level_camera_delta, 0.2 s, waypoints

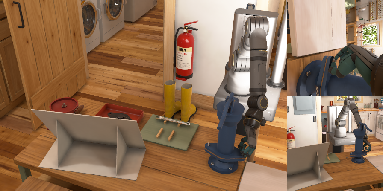R 366 959 1082, -51 86 -4, 9 1 -100, 3, tips 15 27 89, 15 50 91, 5 36 58. Base. Camera 1035, -1 53 85, 100 2 0

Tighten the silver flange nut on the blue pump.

R501501502491560485497t501505499i501494498m500500498 B500500500
